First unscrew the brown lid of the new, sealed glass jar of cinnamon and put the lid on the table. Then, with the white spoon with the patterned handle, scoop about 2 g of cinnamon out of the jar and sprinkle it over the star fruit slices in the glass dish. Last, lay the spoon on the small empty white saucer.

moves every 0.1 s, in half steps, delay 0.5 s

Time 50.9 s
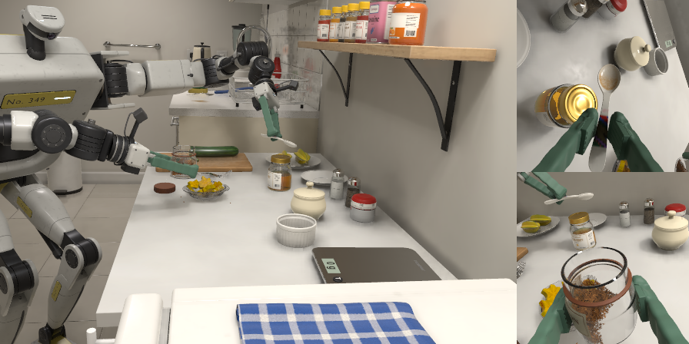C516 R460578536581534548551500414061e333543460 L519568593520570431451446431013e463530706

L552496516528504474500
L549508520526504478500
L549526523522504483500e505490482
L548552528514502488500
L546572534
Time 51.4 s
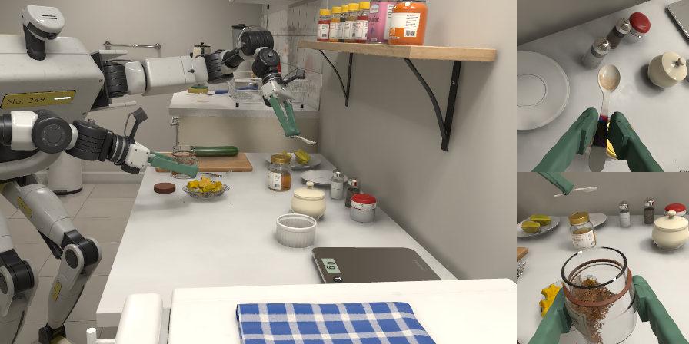C516 R460578536581534548551500414061e333543460 L533567598537578449438479424013e467525697

L544586538
L542588535
L531582525
L520572516
L508554509
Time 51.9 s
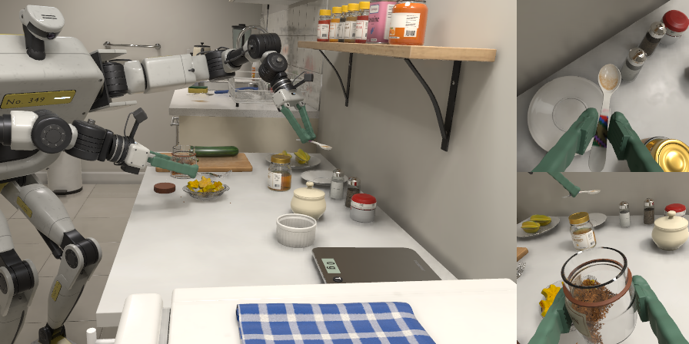C516 R460578536581534548551500414061e333542460 L546576605546580460434500424013e468526693

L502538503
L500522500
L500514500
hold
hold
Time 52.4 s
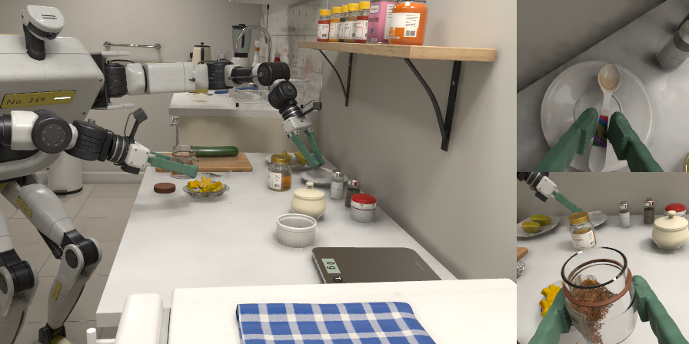C516 R460578536581534548551500414061e333542460 L553596611546579460435500424013e468534696

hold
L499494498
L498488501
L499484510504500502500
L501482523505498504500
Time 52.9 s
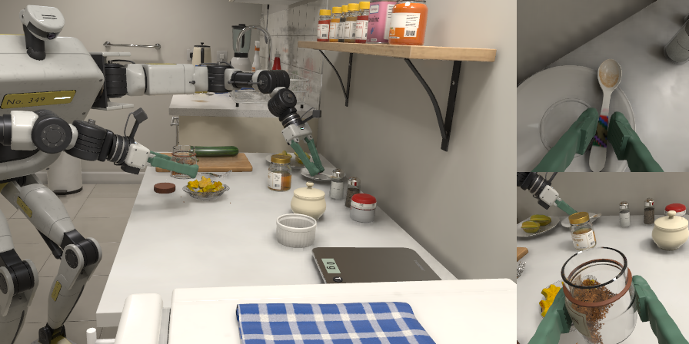C516 R460578536581534548551500414061e333542460 L553600611546579460435500424013e468536696

L503486534507496507500
L503496544509494511500
L500502540508496509500e501484497
L500508533507496507500
L502514521503498505500
L501516509
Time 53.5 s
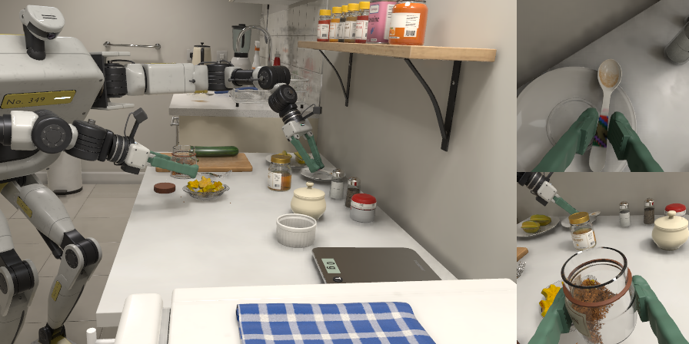C516 R460578536581534548551500414061e333543460 L553597614545581462435500424013e468533696

L501514504
L500508500
hold
hold
hold
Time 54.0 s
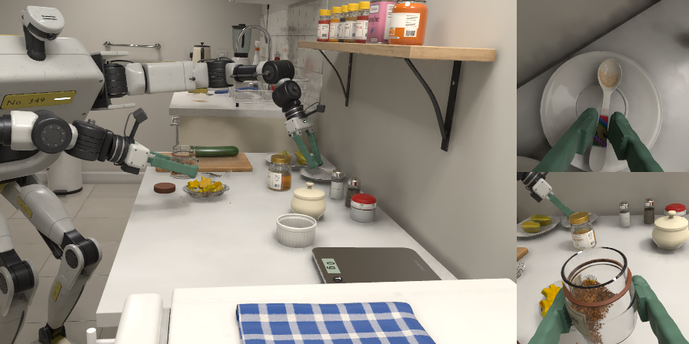C516 R460578536581534548551500414061e333543459 L554598622540586468438500422013e468532696

L500500500500500500520
hold
hold
hold
hold
hold
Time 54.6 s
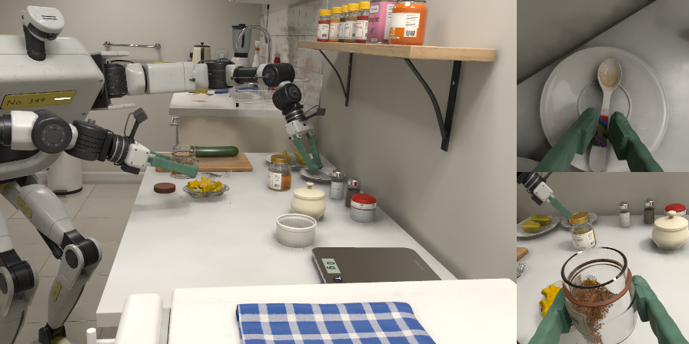C516 R460578536581534548551500414061e333543459 L554600623540586468438500422013e468532696

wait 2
L498496501
L494486502
L488470503500500500519
L477452505
L462436508501500502527
L450424511
